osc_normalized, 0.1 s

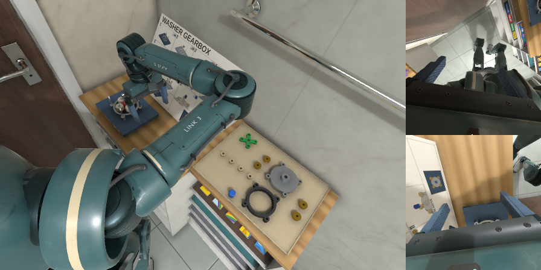R 426 -226 129, -12 -13 -98, -71 70 -1, 108. L 241 243 453, 0 0 -100, 0 -100 0, 110. Base. Camera -56 -344 679, 57 -7 -82, -2 -100 8

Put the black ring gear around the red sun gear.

[-0.097, -0.113, -0.014, 0.012, -0.009, 0.014, -0.95, 0.000, 0.000, 0.000, 0.000, 0.000, 0.000, -1.00, 0.000, 0.000, 0.000]
